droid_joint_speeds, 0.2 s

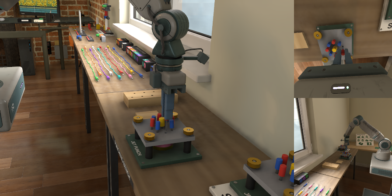R joints 2 47 -32 94 31 48 -49, 566 -220 121, 1 0 -100, 4 -100 0, 11. Torso joints 528. Base. Camera 327 -883 428, 25 90 -35, 96 -26 2

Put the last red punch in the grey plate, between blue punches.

[0.01, 0.04, 0.03, 0.02, 0.02, -0.06, -0.01, 1.00, 0.000, 0.000, 0.000, 0.00]
